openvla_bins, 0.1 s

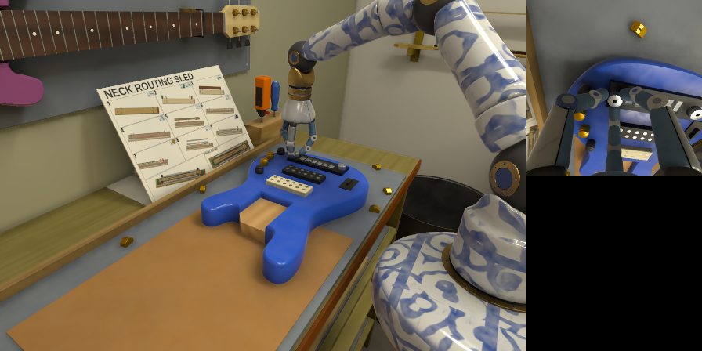R 89 -69 974, -3 89 46, 62 38 -69, 20, tips 0 -18 146, 15 9 146, -16 9 146. Base. Camera 459, 3 -89 -45

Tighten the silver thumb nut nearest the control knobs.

128 128 128 127 142 135 3 128 128 128 128 128 128 128 128 128 128 128 128
